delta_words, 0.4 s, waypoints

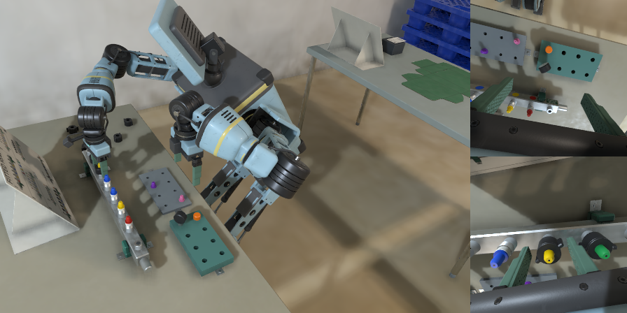R -394 896 1068, 1 100 1, -64 0 77, 58. L -83 737 899, 0 100 0, 52 -1 -85, 110. Base. Camera 994, 5 60 80, 100 -8 0

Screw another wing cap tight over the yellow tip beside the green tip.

R right 0 ccw 48 L right 0 B500500500
